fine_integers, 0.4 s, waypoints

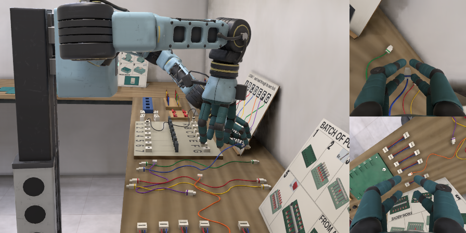R 315 -394 258, -8 1 -100, 57 82 -4, 23, tips 19 -20 131, 19 20 131, -19 20 131, -19 -20 131. L 565 74 102, 71 -24 -66, 37 -68 64, 5, tips 18 10 131, 19 -10 131, -19 -14 133, -19 14 133. Base. Camera 61 -1213 509, 19 95 -24, 98 -19 3
31519,-39374,25776,-9157,-29257,229,2328,1867,-1985,13062,1857,1963,13084,-1857,1976,13099,-1857,-1950,13149,56528,7441,10248,23233,8432,8805,475,1836,1050,13132,1857,-1045,13117,-1857,-1395,13270,-1857,1402,13262,0,0,0

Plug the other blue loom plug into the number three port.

30748,-30444,23067,-7732,-28753,216,2307,1871,-1979,13063,1857,1913,13093,-1857,1990,13064,-1857,-1946,13155,51955,10573,12015,20393,15179,3521,360,1836,989,13131,1857,-974,13122,-1857,-235,12813,-1857,239,12804,30,16,3
